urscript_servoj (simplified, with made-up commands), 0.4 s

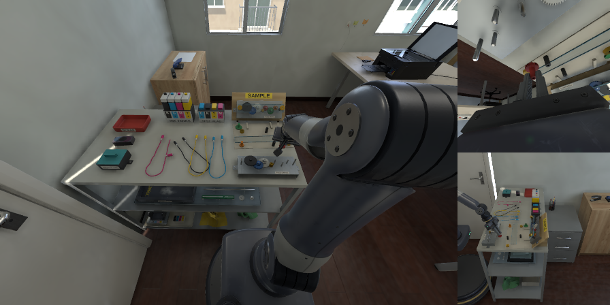R joints 10 16 107 -12 27 20, 504 -100 89, 49 -19 -85, 35 94 0, 11. Torso joints 422. Base. Head 0 50. Camera 18 153 594, 64 0 -77, 0 -100 0
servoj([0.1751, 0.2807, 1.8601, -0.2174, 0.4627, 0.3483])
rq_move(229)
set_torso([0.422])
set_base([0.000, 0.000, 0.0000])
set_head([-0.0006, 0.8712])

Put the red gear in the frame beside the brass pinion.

servoj([0.0520, 0.0695, 2.0524, -0.3607, 0.5246, 0.6123])
rq_move(255)
set_base([0.000, 0.000, -0.0003])
